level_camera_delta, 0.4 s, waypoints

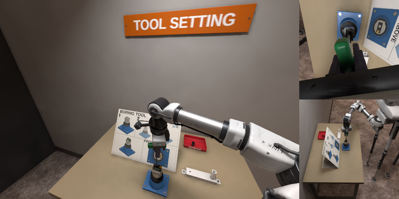R 34 419 361, 0 100 0, -1 0 100, 17. Base. Camera 640, 0 41 91, 100 0 0

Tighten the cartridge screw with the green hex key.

R500501500500602500483 B500500500
